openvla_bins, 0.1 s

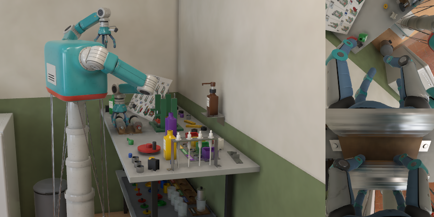R -255 93 2503, 0 98 20, -52 17 -84, 74, tips 0 -46 123, 44 0 123, 0 42 123, -40 0 123. L -376 -403 2725, 0 98 20, 36 19 -91, 26, tips 0 20 123, 65 0 123, 0 -20 123, -66 0 123. Base. Camera 646, 0 -98 -21

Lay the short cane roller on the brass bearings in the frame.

128 125 127 128 128 128 119 128 128 128 129 128 128 128 128 128 128 128 128 128 128 128 128 128 128 53 128 128 128 128 128 128 128 128 128 128 128 128 128 128 128
